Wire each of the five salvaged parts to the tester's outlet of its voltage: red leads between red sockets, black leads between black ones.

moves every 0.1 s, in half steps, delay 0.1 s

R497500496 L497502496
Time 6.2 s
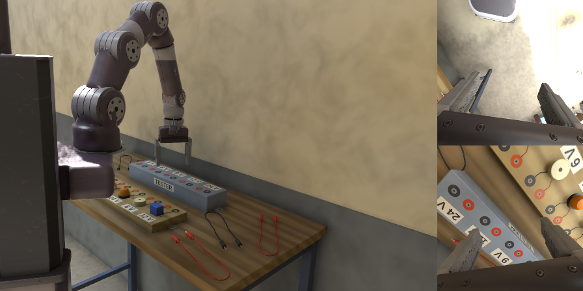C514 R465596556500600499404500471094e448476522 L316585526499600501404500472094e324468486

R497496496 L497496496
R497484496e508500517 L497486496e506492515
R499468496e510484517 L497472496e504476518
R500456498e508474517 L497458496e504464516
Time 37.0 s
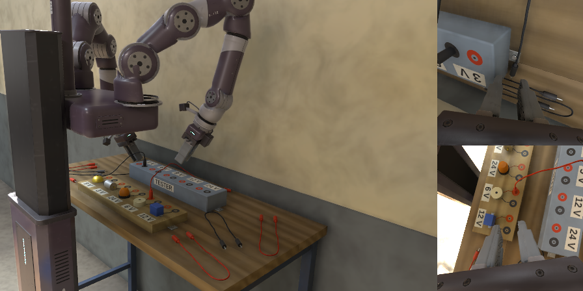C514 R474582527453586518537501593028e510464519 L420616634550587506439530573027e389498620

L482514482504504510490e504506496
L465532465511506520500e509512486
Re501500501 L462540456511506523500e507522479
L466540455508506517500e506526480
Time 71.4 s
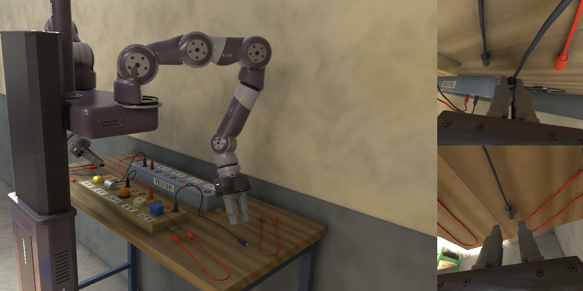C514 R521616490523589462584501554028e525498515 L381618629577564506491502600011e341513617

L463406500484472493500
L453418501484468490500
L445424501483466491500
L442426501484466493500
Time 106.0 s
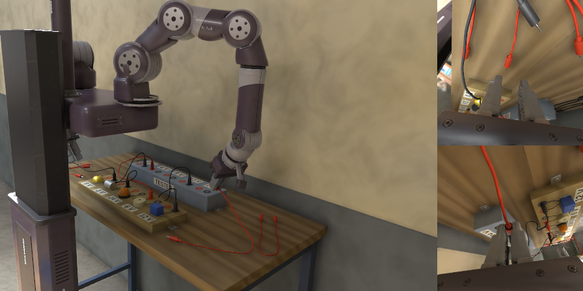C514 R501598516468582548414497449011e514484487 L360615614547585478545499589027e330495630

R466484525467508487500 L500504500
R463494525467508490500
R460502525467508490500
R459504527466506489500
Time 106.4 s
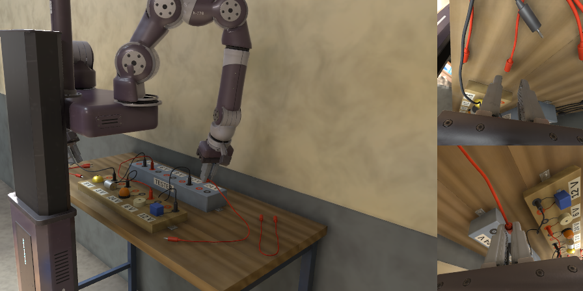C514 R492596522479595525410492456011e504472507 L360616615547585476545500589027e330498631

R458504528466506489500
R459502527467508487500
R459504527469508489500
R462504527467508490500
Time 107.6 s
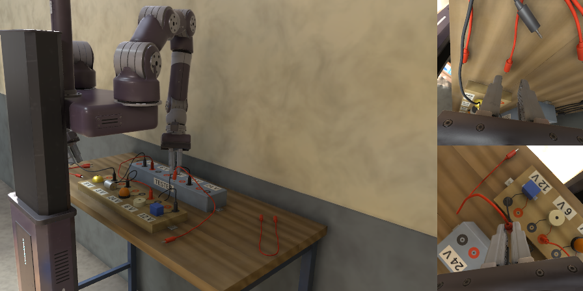C514 R467598539506587451402494479011e466479571 L360616615547585476545500589027e330498631

R475508511467510490500
R480508508466510489500
R486508506472508491500
R492508503484504496500
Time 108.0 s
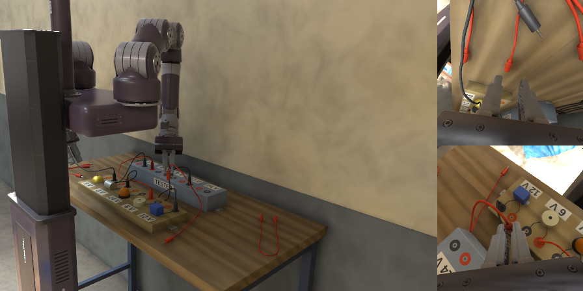C514 R463600541509573432401498486011e458489577 L360616615547585476545500589027e330498631

R497506500494502497500
R500502497499500499500
hold
hold
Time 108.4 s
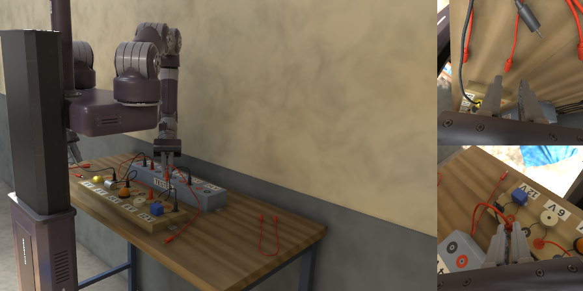C514 R462601541509570430401499487011e457491578 L360616615547585476545500589027e330498631

hold
hold
R506500475
R510500451500498500500
R511504443
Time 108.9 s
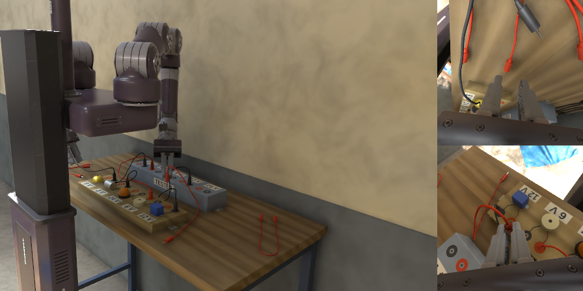C514 R463601536509570430401499486011e458491577 L360616615547585476545500589027e330498631

R509514449499498499500
R506534466
R504554484
R501556493
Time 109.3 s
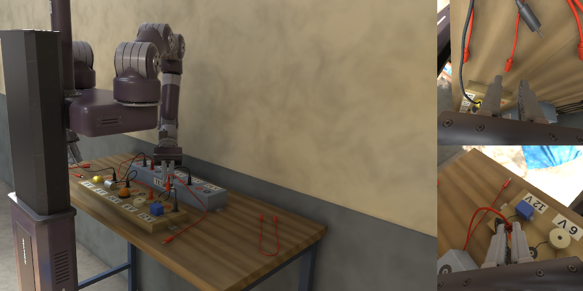C514 R464606529510570429401499485011e460496577 L360616615547585476545500589027e330498631

R500546497
R501532499
R501520499
hold
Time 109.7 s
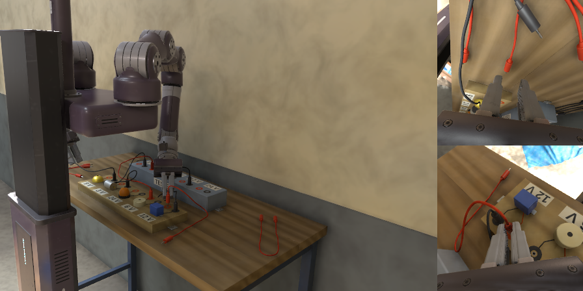C514 R465616529510570429401499485011e461506578 L360616615547585476545500589027e330498631

hold
hold
hold
R500500497 L503500497500500497493
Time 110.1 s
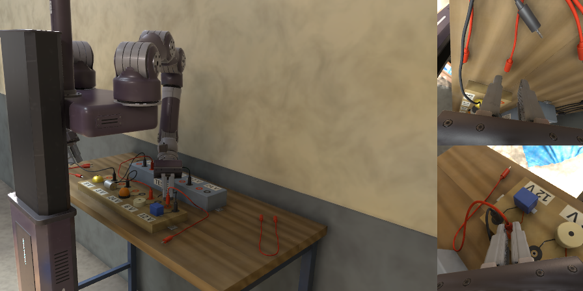C514 R465616529510570429401499485011e461507578 L360616615547585476545500589027e330498631

R500508497 L507514493494504489500
R500516497 L510528487489508477500
R500520500 L510536484484508473500
R501520499 L509536486483506472500
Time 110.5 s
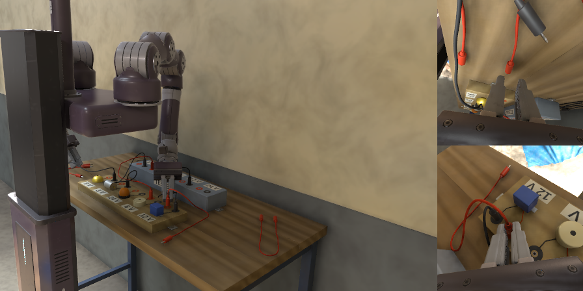C514 R465618529510569429401500485011e460510578 L362622613558575468549500587020e329509630

R501518499 L507532490487504476500
R501516499 L507524493492502483500
L506516494494500492500
R501514499 L503512497499500499480
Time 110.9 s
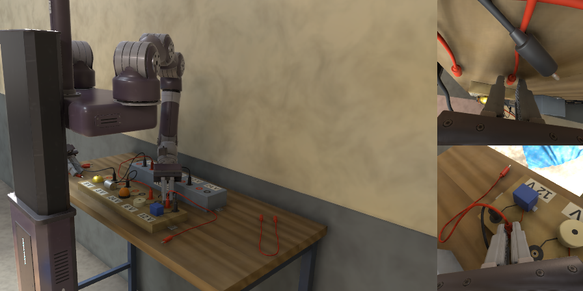C514 R464619529511568427401500485011e460511578 L362628612566564461551500586020e329522628

R501510499
R501506499
hold
hold
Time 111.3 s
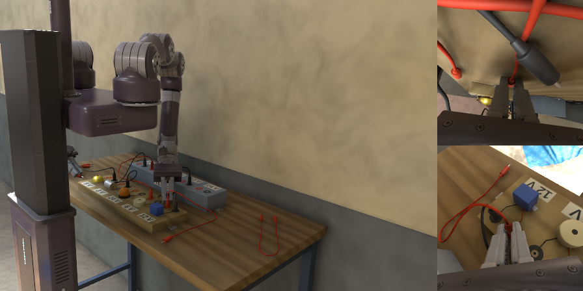C514 R464619529511569428401500485011e460511578 L362628611566563461551500586011e329523628

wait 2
R501502499503500500511 L503492500
R501500499 L503476500500498500500
L503446500496496499500
R501496499 L503422503494494497500
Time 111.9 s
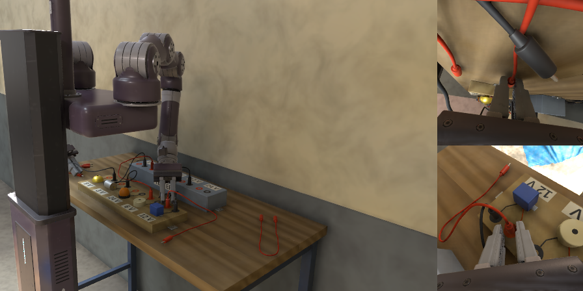C514 R465619529511569429401500485022e460511578 L363626612566564461550500586011e328520629

R499488507 L506406511494496497500
R497476517501500501506 L511398523493496499500
R497458525 L520400540493498501500
R497446528500500500506 L523404551493500501500
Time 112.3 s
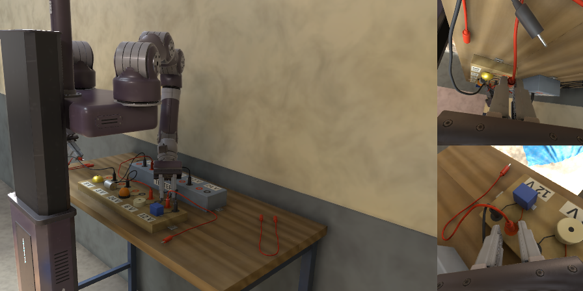C514 R464616531510570430401500485028e460507578 L364607615568562461547503588011e329503630

R499452516501500501500 L513406552494490500500
R501466496503500506500 L496410544494478500500
R504468482510498516500 L477418528493468499500
R506464472518496524500 L462428515494464497500
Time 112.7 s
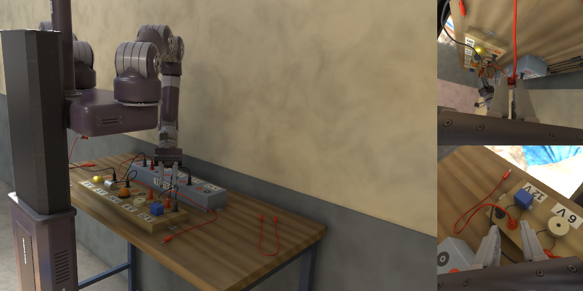C514 R464606534508572431401497485034e462494577 L365585626571561465538509592011e334482629

R510466462521496527500 L455434508496462496500
R513474456523496525500 L449434506497462497500
R516484451524496524500 L448434507497462500500
R517492446525496523500 L446432506497462500500
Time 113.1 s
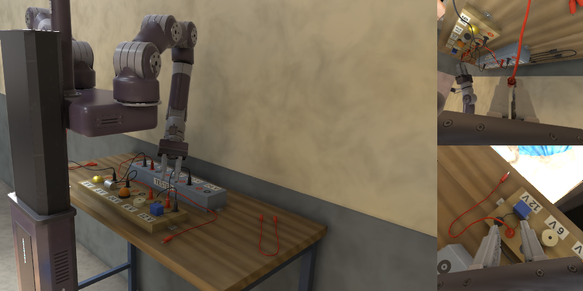C514 R466600528496582442404482480034e472485570 L356573628578560482514511598011e328474620

R516496445528498520500 L449422506499462499500
R516494445530498518500 L453412504500464497500
R517494443530496516500 L463400503500466497500
R518496442531496514500 L476392501500470497500
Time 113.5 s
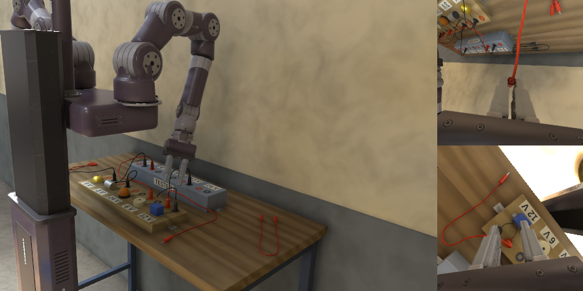C514 R469599516483590461408471473034e490479550 L345556630580559504486512598011e326463607

R518496442531496511500 L487390501501474496500
R520498443531496509500 L490390501503476497500
R521506445534498506500 L490388501504476499500
R521514442533498504500 L492388500506478500500
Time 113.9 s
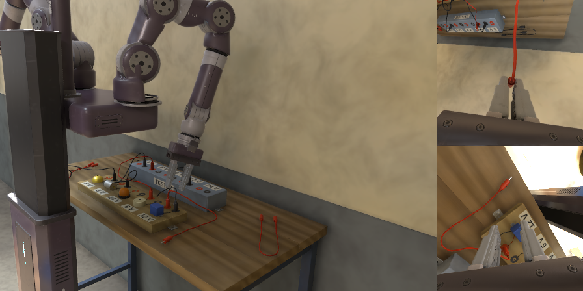C514 R472598505474595483412470464034e499475517 L341533630578558522465511593011e334448595

R521522442533498501500 L492388500508480503500
R520532446534498500500 L492390500511480506500
R518540453534498497500 L497398503514478509500
R516546459534498494500 L508412509518474510500
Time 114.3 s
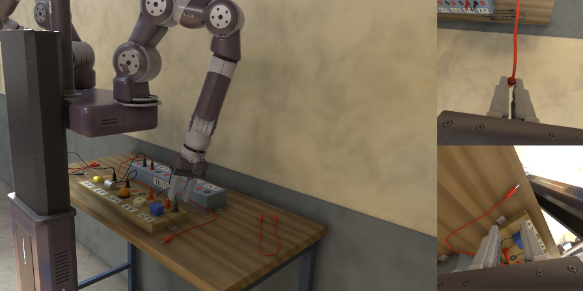C514 R476604492471595512413480455034e505482477 L338506630570559540448503586011e351434582

R513548465531498492500 L538448521517470503500
R510544473530498490500 L568484534516470496500
R507536482523500492500 L586512541516474496500
R504526490516500493500 L585526540513476501500e569494476
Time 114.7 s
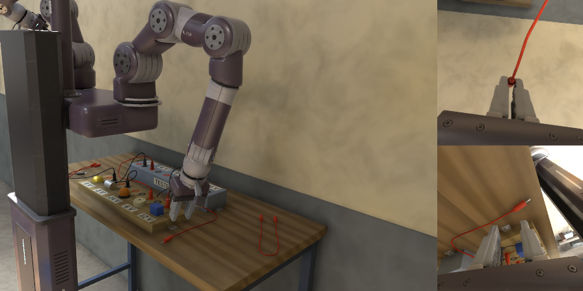C514 R478614486476591535413496451034e503495455 L348498635559553561431493572011e367429575

R501514496 L554522526507486501500
R500502500501500499500 L520508509501496501500
R500498500 L500502503
L497502503500500500500
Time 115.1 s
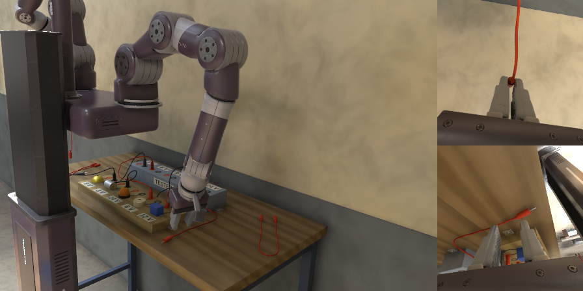C514 R479616485478589540413501450034e501497452 L358501639552551568425489566010e373429573

hold
hold
hold
R500500503
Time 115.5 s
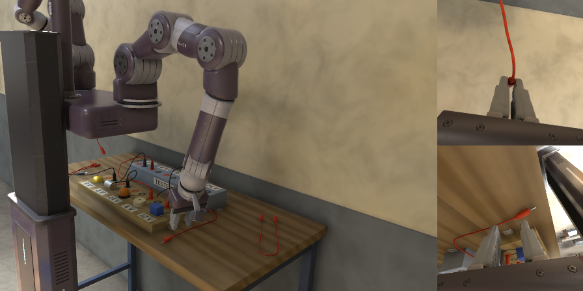C514 R478616485478589540413501451034e501497452 L358501639553550569425489565010e373429573

L501500504
R500498503
hold
hold
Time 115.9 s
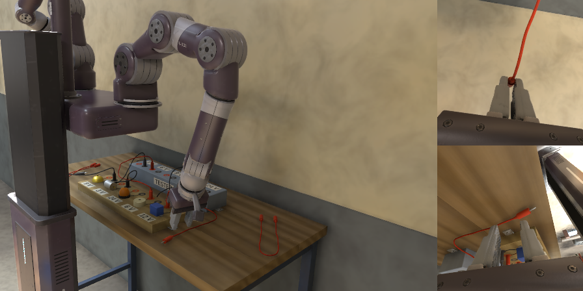C514 R478616485478589540413501451034e501497452 L358501639553550569425489566010e373429573

hold
hold
hold
L540516517506496508500
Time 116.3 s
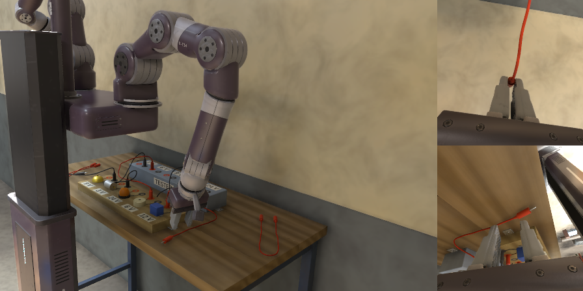C514 R479616485478589540413501451034e501497452 L358501639553550569425489566010e373429573

L579530531510492516500
L595536533507496516500
L592534530503502511500
L582534528497506508500e509508489
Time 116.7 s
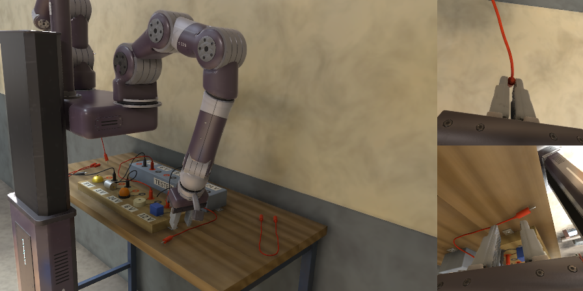C514 R479616485478589540413501451034e501497452 L374507645546551572425479563010e380429569

L573534528491508508500e501508499
L569536530487508510500e494504508
L569540524487508513500
L566554507483502517500
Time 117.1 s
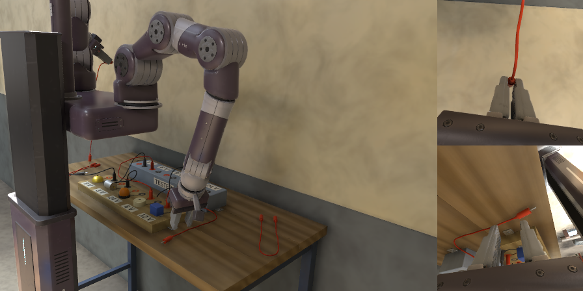C514 R478616485478589540413501451034e501497452 L390515651546559566430478568010e379430570

L559570486480498523500
L542580463476494524500
L526584446473492524500
L516580442470496524500
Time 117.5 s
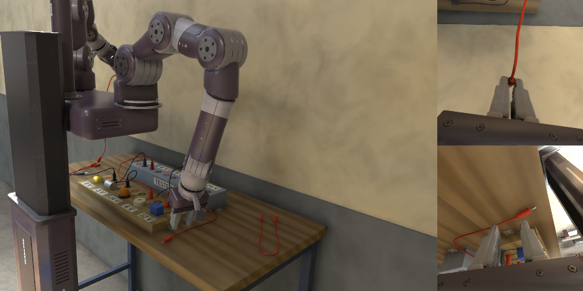C514 R479616485478589540413501451034e501497452 L401530647534575557432478570010e380431574

L514574446467498524500
L513566453467500524500
L511562458470502524500
L511562458470504524500
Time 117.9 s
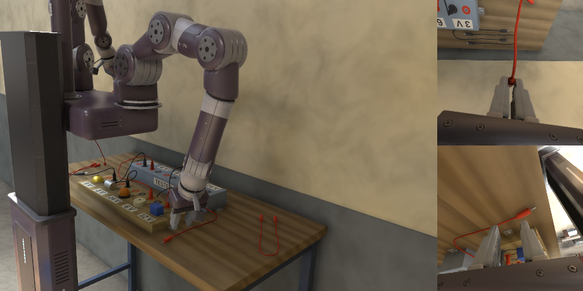C514 R479616485478589540413501451034e501497452 L404544637520589541434481573010e383433580

L511560458470506524500
L510558459472508525500
L509556458474508525500
L509552458476508527500
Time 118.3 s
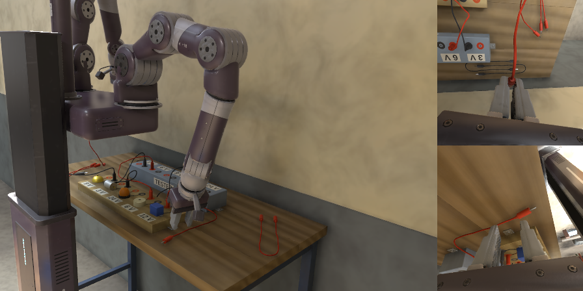C514 R479616485478589540413501451034e501497452 L407559626500598518441486580010e397438597

L506550458476510527500
L506552458474510528500
L506550458476510527500
L504550456477510528500
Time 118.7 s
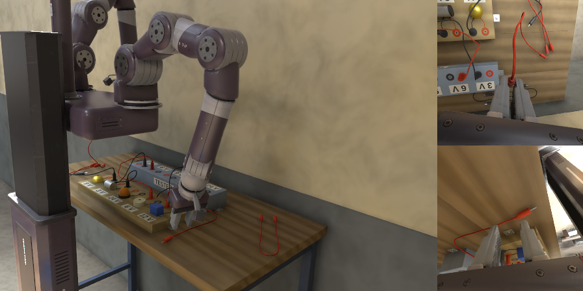C514 R479616485478589540413501451034e501497452 L409568618482598502449489585010e409445605

L504550456477510528500
L503554455480512528500
L503558455480514528500
L501566453480514528500
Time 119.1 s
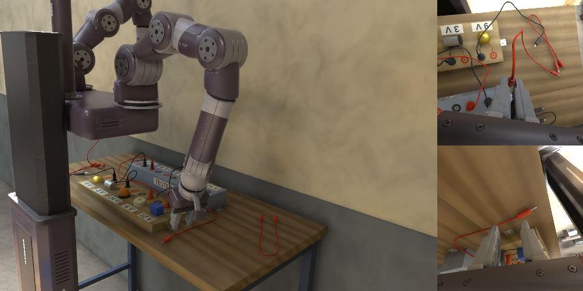C514 R479616485478589540413501451034e501497452 L410582607457590488459493591010e431464609

L500572455480514525500
L499568462486514520500
L499558470490512513500
L497540480494508506500
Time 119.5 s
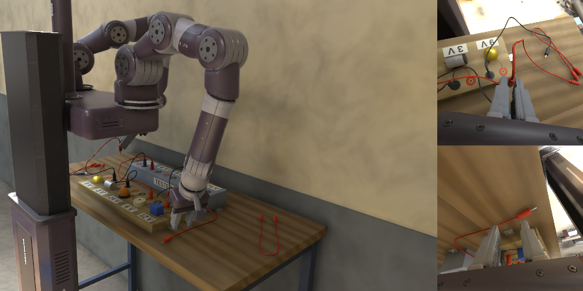C514 R479616485478589540413501451034e501497452 L411595599441579483469497595010e443480608

L497524489496506501500
Le497512489
L497502500
Le492500491
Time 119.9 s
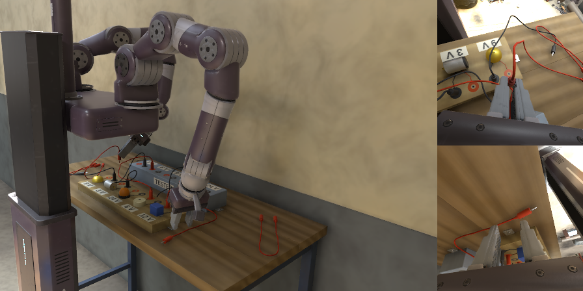C514 R479616485478589540413501451034e501497452 L411601596438576483474500597010e446488606

hold
hold
hold
hold
hold
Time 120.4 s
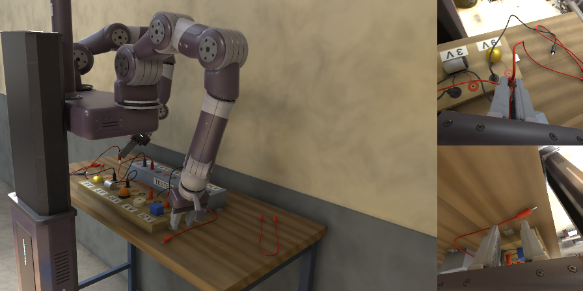C514 R479616485478589540413501451034e501497452 L411601596438577483474500597010e446488605

R496498501 L496500499
R494498500 L494498500
L494498500
hold
hold
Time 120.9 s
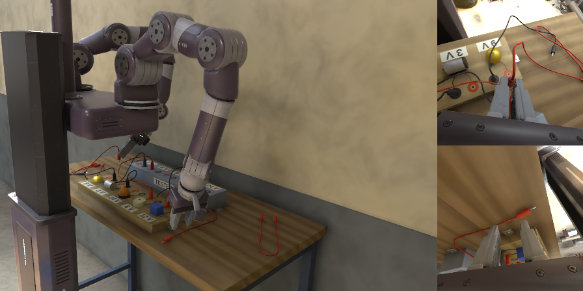C514 R478616485478589540413501451034e501497452 L410601596438577483474500596010e446488605

hold
L482500496
L463500491501500499500
L456504490501500496500
L459512490501500496500
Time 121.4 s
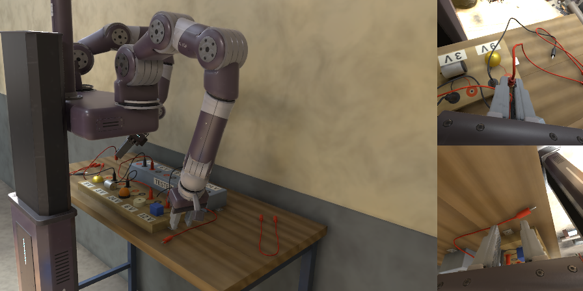C514 R478616485478589540413501451034e501497452 L405601594438577484474499596010e444488607

L472534494
L487554499
L496556501
L499548501501500499500
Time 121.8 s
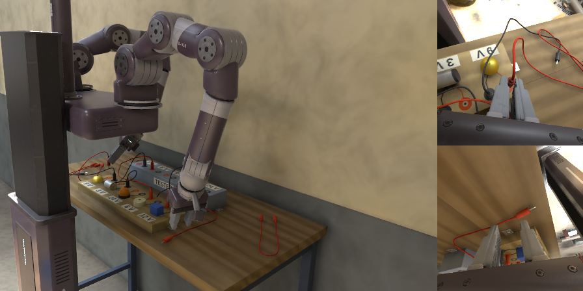C514 R478616485478589540413501451034e501497452 L401608593439578484474499596010e445495608

L497532500
L497520500
hold
L500502500
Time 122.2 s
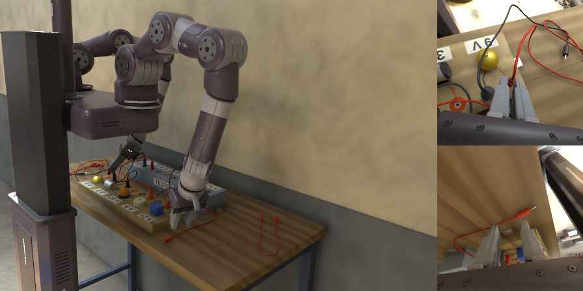C514 R478616485478589540413501451034e501497452 L401617593439578484474499596010e445504609

hold
hold
hold
L499508501
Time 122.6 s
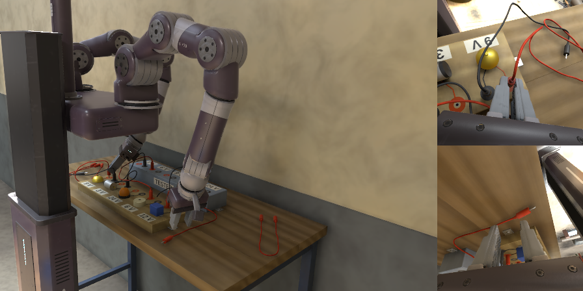C514 R478616485478589540413501451034e501497452 L401617593439578484474499596010e446504609

L499516501
L499522501
L499524501
L499522501
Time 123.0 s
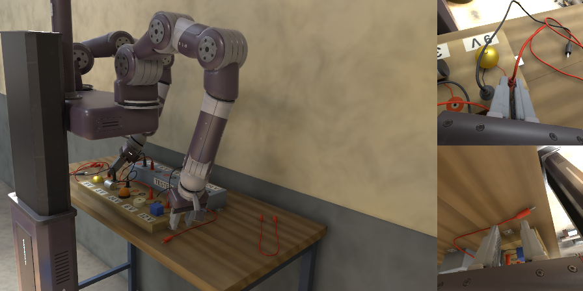C514 R478616485478589540413501451034e501497452 L401619593438577484474499596010e446507609

L499518501
hold
hold
L499510501
L500506500
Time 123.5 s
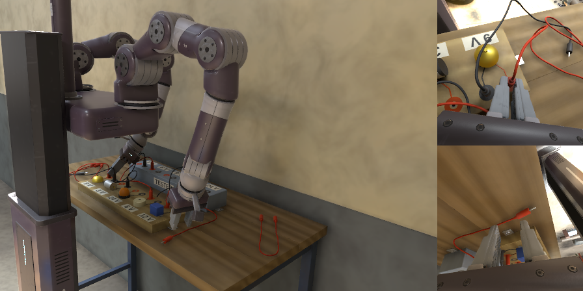C514 R478616485478589540413501451034e501497452 L401620593438577484474499596011e446507609

hold
hold
hold
R496494501499492499494 L499502501500498497510
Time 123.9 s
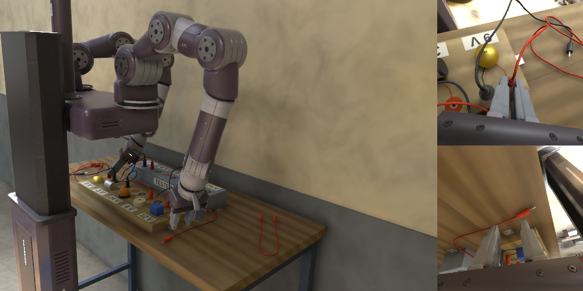C514 R478616485478589540413501451034e501497452 L401620593439577484474499596011e446507609

R496490501496484496500 L499500501
R494488503493474496500
R494488503492466497500 L500498500501500499500
R493492504492464497500 L507486501
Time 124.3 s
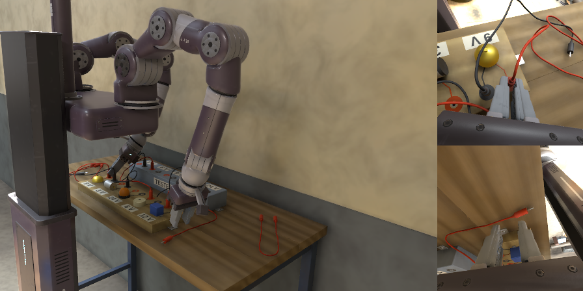C514 R478614485475591533421501438028e502495456 L401620593439578484473499596010e445507609

R492498503492464497500 L516472504500500500517
R490500501492462497500 L524448507
R490500504493462499500 L524442507500500500500
R490498504493462501500 L513448510501498499500
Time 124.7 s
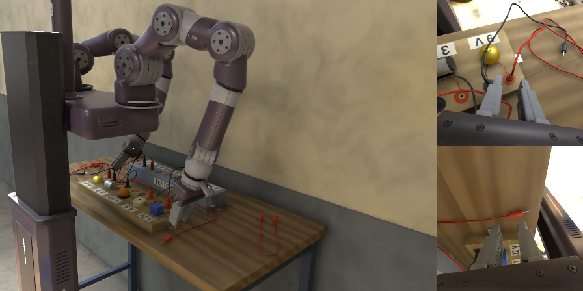C514 R476614486469593518445497417028e508493467 L405611595440578484473499596027e446497607

R490498504493462501500 L496460516504494496500
R490498504493464501500 L480456528510484490500
R490498504493464504500 L472446540514476483500
R490498504494464506500 L463444554517472480500
